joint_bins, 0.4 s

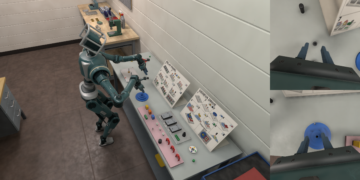R joints 41 76 -45 129 -114 74 36, 416 -298 87, 40 10 -91, 24 -97 0, 42. L joints 58 2 -50 76 -144 88 23, 583 -37 83, 39 -22 -89, -48 -88 0, 43. Torso joints 391. Base. Camera -117 -1519 1270, 26 70 -66, 93 -36 -1

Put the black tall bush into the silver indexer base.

125 130 126 126 126 123 127 97 131 122 117 107 129 117 131 100 128 128 128 128
